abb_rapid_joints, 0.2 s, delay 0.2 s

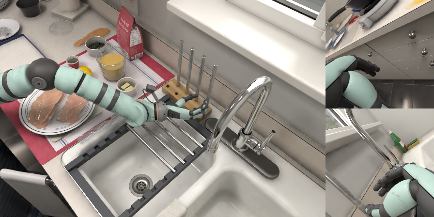R joints 6 120 -92 63 -2 -40 -58, 158 -966 122, 71 -70 0, -70 -71 -1, 26, tips 13 20 104, 18 58 106, 3 59 105. L joints -11 86 51 137 111 -97 72, 397 360 41, 0 0 -100, -100 0 0, 81, tips 13 10 103, 18 -89 104, 3 -89 105. Torso joints 139. Base. Camera -392 -875 775, 61 3 -79, 6 -100 1
T_ROB_R: MoveAbsJ [6.1,119.8,-91.6,62.5,-2.1,-40.2,-57.8], vmax, fine, tool0;
T_ROB_R: g_MoveTo 26.2;
T_ROB_R: Set_thumb [12.6,19.8,104.4];
T_ROB_R: Set_index [18.1,58.3,105.5];
T_ROB_R: Set_middle [3.2,58.9,105.4];
T_ROB_L: MoveAbsJ [-11.5,86.1,50.7,137.2,110.7,-96.6,72.0], vmax, fine, tool0;
T_ROB_L: g_MoveTo 80.6;
T_ROB_L: Set_thumb [12.8,10.3,103.3];
T_ROB_L: Set_index [17.8,-89.0,104.3];
T_ROB_L: Set_middle [3.4,-89.5,105.3];
Set_torso [139.5];
Set_base [0.0,0.0,0.0];

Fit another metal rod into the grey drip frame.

T_ROB_R: MoveAbsJ [6.1,119.1,-90.8,60.8,-2.2,-38.9,-59.2], vmax, fine, tool0;
T_ROB_R: Set_thumb [12.7,19.5,104.3];
